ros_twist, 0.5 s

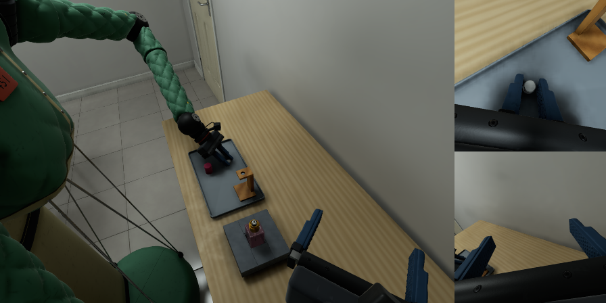R 606 -472 407, 79 58 -19, 60 -80 4, 110. L 579 89 22, 48 -51 -71, -73 -68 0, 21. Camera 421 -564 739, 17 69 -70, 93 -34 -11

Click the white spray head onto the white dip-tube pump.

right_twist: {linear: {x: 0.000, y: 0.000, z: 0.000}, angular: {x: 0.00, y: 0.00, z: 0.00}}
right_gripper: {position: 0.110}
left_twist: {linear: {x: 0.001, y: 0.000, z: 0.013}, angular: {x: 0.00, y: 0.00, z: 0.00}}
left_gripper: {position: 0.000}
